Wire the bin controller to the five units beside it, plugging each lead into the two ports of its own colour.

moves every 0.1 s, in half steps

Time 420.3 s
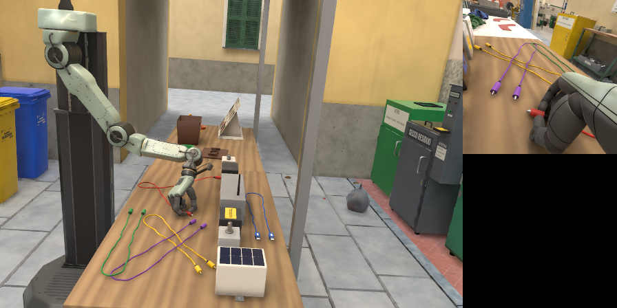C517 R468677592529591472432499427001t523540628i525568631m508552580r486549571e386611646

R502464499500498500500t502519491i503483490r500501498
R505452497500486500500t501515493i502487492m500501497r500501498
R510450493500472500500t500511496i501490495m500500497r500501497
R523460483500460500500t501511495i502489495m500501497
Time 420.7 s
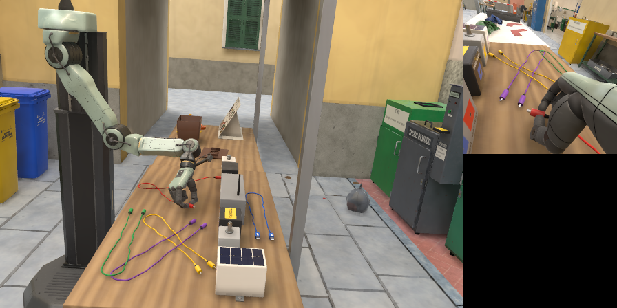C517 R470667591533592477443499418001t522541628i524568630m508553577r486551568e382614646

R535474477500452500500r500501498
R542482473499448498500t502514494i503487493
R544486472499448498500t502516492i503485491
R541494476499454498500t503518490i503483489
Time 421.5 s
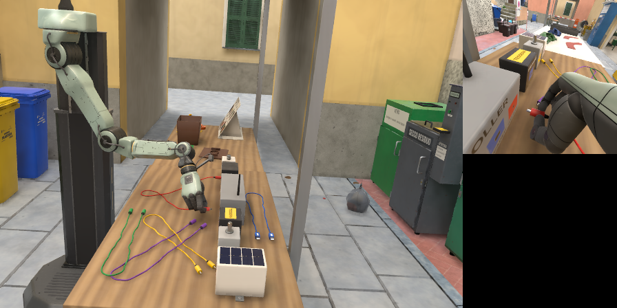C517 R486668584540592496493499400000t523541628i525567630m508554576r486551567e379615640

R504506500
Rt503521488i504481488
Rt503517491i503485491m500500499r500501499
Rt502512494i502489494m500501498r500501498
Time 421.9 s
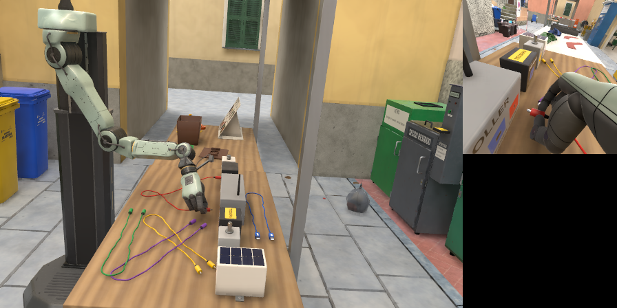C517 R487668584540591496493498400001t523541628i525567630m508554576r486552567e379615640

R503500501t502510495i502491496m500500499r500501499
R516500500500498504500
R529498498500496509500r500500501
R530498500499498507500t502512494i502489494m500500501
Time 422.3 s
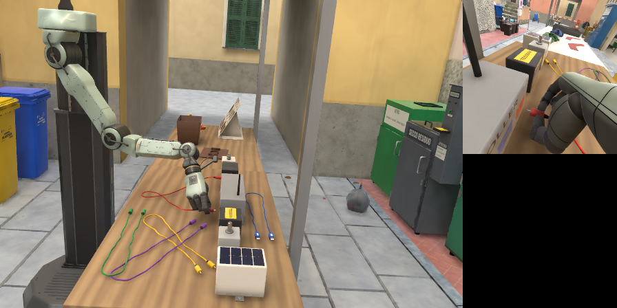C517 R491668583537593496494498400001t523541629i525568631m508554575r486552566e383612639

R522498499500500504500
R513498500t502511495i501490495
R509498500t501511495
R507500501t502512494i501489494r500499501
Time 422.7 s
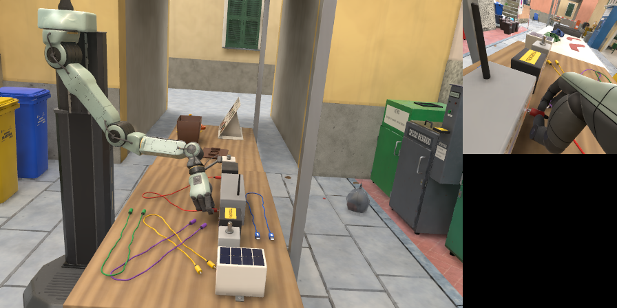C517 R493668583535593496494498400001t523541629i525568631m508554575r486552567e388608638

R510498502t501511495i501491495
R509500500t502513494i502488494
Rt502515492i502486492
Rt503517491i503484491
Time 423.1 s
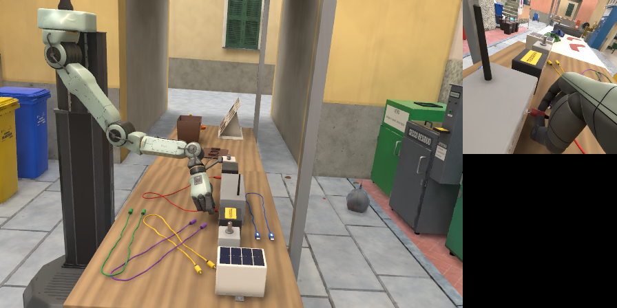C517 R494668583536593496494498400001t522541628i524568631m508554575r486551567e389607638

Rt504519489i504483489
R505500502t505524486i505478486
R510500502t505526484i505477484
R516498500500502500500t505527484i506476484
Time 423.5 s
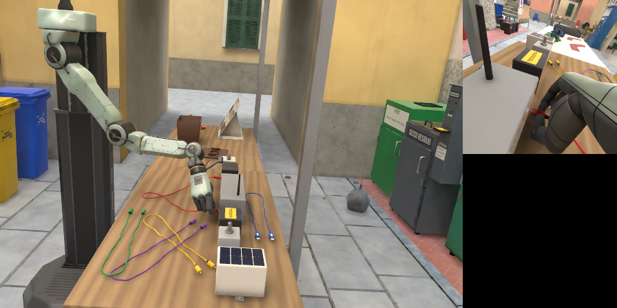C517 R494668584536593496494498400000t523542628i525568630m508554575r486551567e389607638

R519498501500504500500
R521498500500504500500
R525498500
R526500502500502500500t505526484i506475483
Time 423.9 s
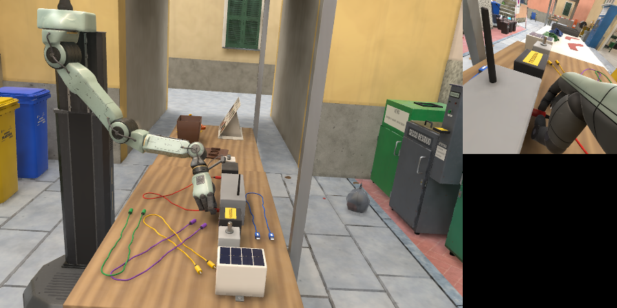C517 R496668584535593495492498400000t521542628i524568630m508554575r486551567e392604638

R522500502
hold
hold
R507500501500500500500t503514493i503486492
